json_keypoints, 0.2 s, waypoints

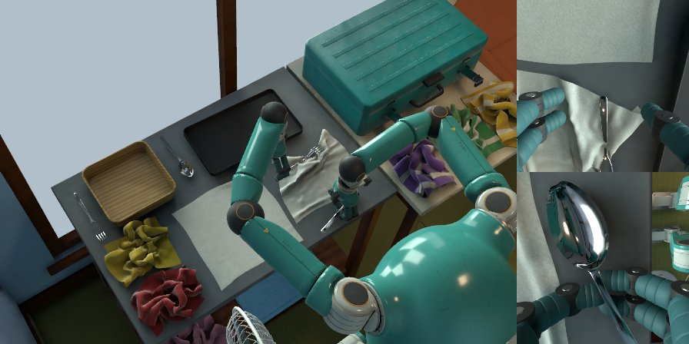R 404 -11 784, 0 1 -100, -100 2 0, 0, tips 0 -5 127, 12 4 129, -12 4 129. L 601 106 867, -4 0 -100, 100 -1 -4, 70, tips 0 44 146, 12 -43 147, -12 -43 147. Base. Camera -211 707 2466, 43 -29 -85, -53 -85 2
{"right": {"points": [403.6, -11.3, 903.8, 413.8, -10.9, 783.8, 393.8, -10.5, 783.8], "thumb": [0.0, -5.1, 126.9], "index": [11.5, 3.7, 128.9], "middle": [-11.5, 3.7, 129.1]}, "left": {"points": [606.4, 106.0, 986.9, 646.3, 105.9, 865.2, 556.5, 107.0, 868.9], "thumb": [0.0, 44.3, 145.6], "index": [11.5, -42.9, 146.7], "middle": [-11.5, -42.5, 146.7]}, "base": [0.0, 0.0, 0.000]}

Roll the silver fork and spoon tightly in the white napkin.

{"right": {"points": [403.6, -11.3, 903.9, 413.8, -10.9, 783.9, 393.8, -10.5, 783.8], "thumb": [0.0, -2.9, 126.2], "index": [11.5, 0.9, 127.7], "middle": [-11.5, 0.6, 127.9]}, "left": {"points": [606.4, 106.0, 986.9, 646.4, 105.9, 865.1, 556.4, 107.0, 868.9], "thumb": [0.0, 44.0, 145.6], "index": [11.5, -43.2, 146.7], "middle": [-11.5, -42.9, 146.7]}, "base": [0.1, 0.0, 0.000]}
